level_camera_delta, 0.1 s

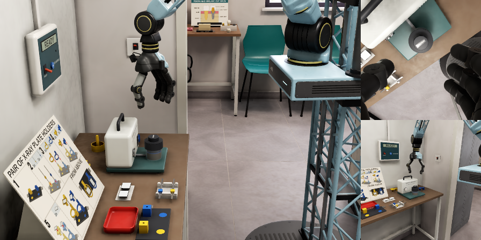R -108 533 1667, 0 100 1, 70 0 71, 79, tips 0 -52 176, 30 50 178, 0 50 178, -30 50 178. Base. Camera 787, 0 35 94, 100 1 0

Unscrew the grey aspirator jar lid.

R500524499500500500501t500500500i500500500m500500500r500500500 B500500500
